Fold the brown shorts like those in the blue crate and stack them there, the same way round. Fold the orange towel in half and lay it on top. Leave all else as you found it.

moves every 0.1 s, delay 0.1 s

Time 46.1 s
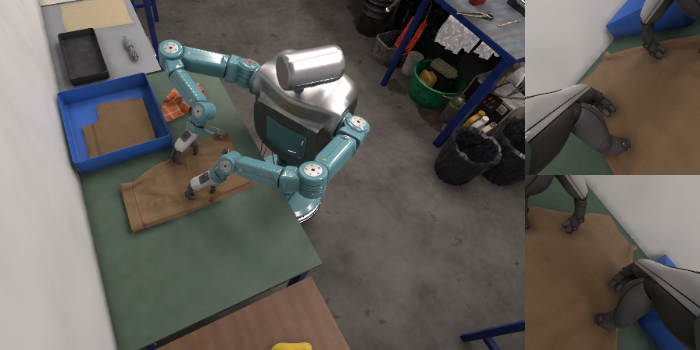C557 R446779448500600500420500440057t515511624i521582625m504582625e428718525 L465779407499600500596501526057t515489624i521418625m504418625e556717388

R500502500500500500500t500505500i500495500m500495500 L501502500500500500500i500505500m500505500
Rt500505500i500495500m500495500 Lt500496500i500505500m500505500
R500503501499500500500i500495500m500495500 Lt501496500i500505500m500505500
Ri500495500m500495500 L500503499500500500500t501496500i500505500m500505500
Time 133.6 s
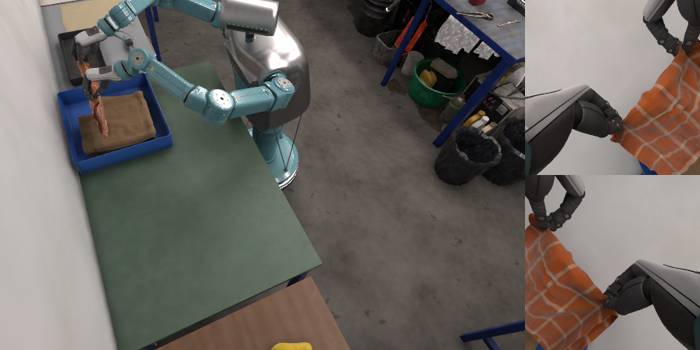C557 R351712502454586478433451445000t514539625i521550625m504548626e413696594 L371712460455586479584549521000t516461625i521448626m504452626e478704448

R469508486497500507500 L468508486497500506500
R471510487497500507500 L470510487497500507500
R474511489497500506500e500513480 L474512488497500507500
R482515492497500506500e498512487 L481515492498500506500
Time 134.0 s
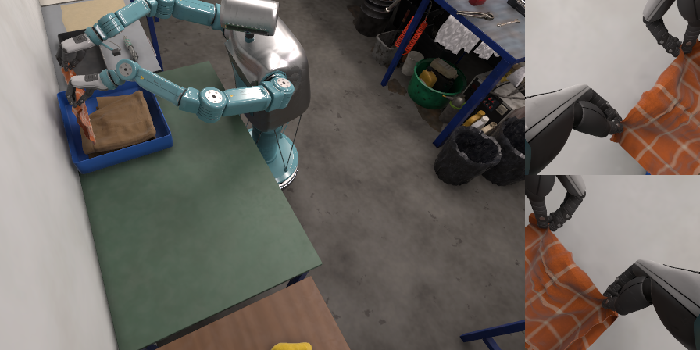C557 R338715496447581475437443447000t514539625i521550625m504548626e412703584 L358715454448581475580557518000t516461625i522448626m504452626e472709454

R491518495498500505500e497511496 L489518495498500505500
R499522499499500501500 L498521499499500502500
R505523503501501498500 L505524501501500498500e503508490
R515522508502501495500 L515522506502500495500e508504484
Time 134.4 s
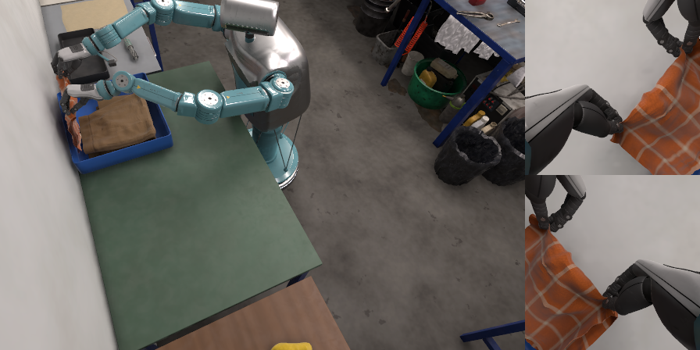C557 R333723493443577473441438449000t514539625i521550625m504548626e411708582 L353723451443577473576562517000t516461625i522448626m504452626e469715456

R523519511503500493500 L523519511503500494500e513502479
R525517511503500493500 L525517512503500493500
R523518510503500493500 L523518510503500492500
R521520509504500492500 L521519509504500492500
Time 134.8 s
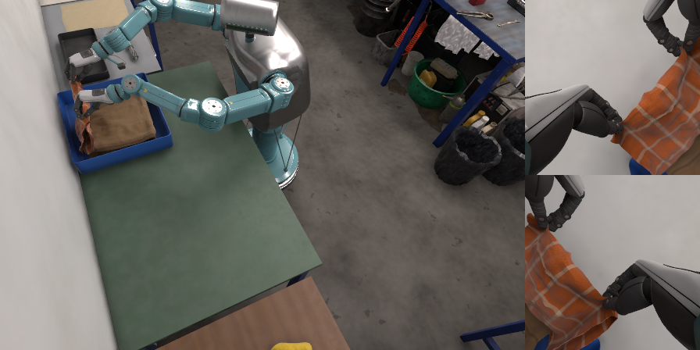C557 R341731497449583476436445447000t514539625i521550625m504548626e410708589 L361731455449582476581556519000t516461625i522448626m504452626e474716448

R520520509504500492500 L521520509504500493500
R520519509503500493500 L520520509503500493500
R519519509503500493500e500498511 L519520509503500493500
R519519509503500493500 L519519509503500493500
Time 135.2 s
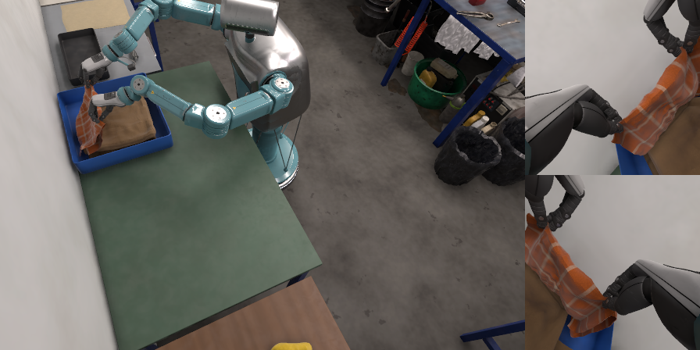C557 R350740501458588480430454445000t514539625i521550625m504548626e409709595 L370740459458588480586546522000t516461625i522448626m504452626e478718443

R519518508503500493500 L519519508503500493500
R519519508503500493500 L518518508503500493500e507501493
R517518508503500494500 L518518508503500493500
R517517508503499494500 L518517508503500493500
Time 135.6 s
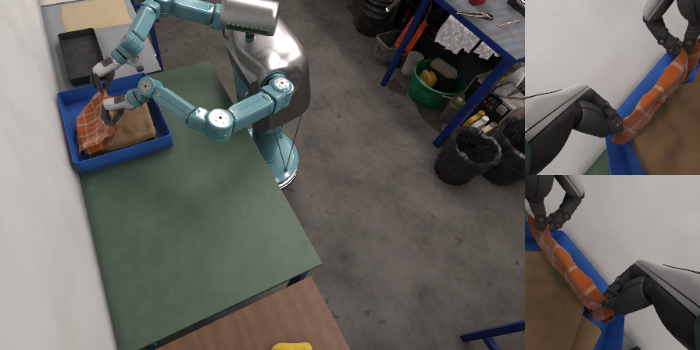C557 R358748505467593484426464443000t514539625i521550625m504548626e409709599 L378748463466593484590537523000t516461625i522448626m504452626e480720440

R517517508503500493500 L517517508503500493500
R516516508503500493500 L516516507503500494500
R516515507503500494500 L515515507503500494500
R515514506503500495500 L515514507503500494500
